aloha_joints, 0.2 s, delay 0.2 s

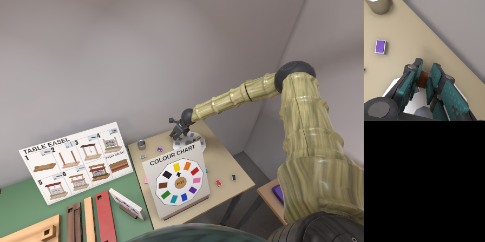R joints 95 46 46 96 75 26 27, 805 -277 65, 36 24 -90, 54 -84 0, 19. Torso joints 809. Base. Camera 126 -34 882, 66 -28 -69, -39 -92 0
[1.657, 0.809, 0.809, 1.669, 1.304, 0.448, 0.475, 0.17, 0.809, 0.000, 0.000, 0.000]

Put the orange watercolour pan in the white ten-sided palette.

[1.661, 0.971, 0.822, 1.671, 1.759, 0.461, -0.352, 0.08, 0.806, 0.000, 0.000, 0.000]
